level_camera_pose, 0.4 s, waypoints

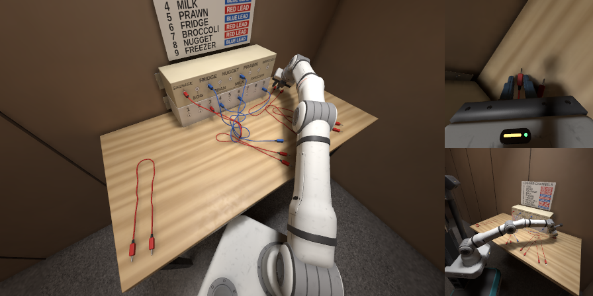R 323 465 845, -9 78 62, 91 31 -26, 20. Base. Head 26 52. Camera 491, 0 78 62, 100 0 0
R581616461491578562591531474020 B500500500 E500500

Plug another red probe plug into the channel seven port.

R581619461492577563592531474020
